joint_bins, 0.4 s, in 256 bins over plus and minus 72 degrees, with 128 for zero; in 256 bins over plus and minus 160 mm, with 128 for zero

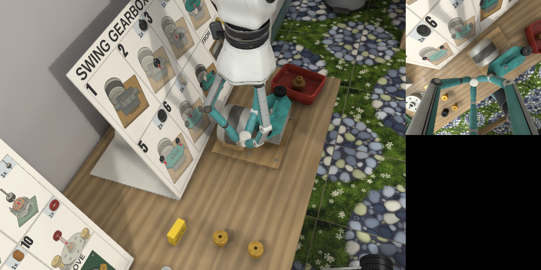R joints 117 34 -105 110 -75 81 58, 452 -45 106, 1 0 -100, -97 -24 -1, 15, tips 0 -12 199, 13 8 199, -12 7 199. Torso joints 262. Camera 371 425 648, 21 -63 -75, -97 -24 -6

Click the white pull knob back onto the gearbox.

134 146 127 140 129 132 123 0 128 128 128 128 128 128 128 128 128 127
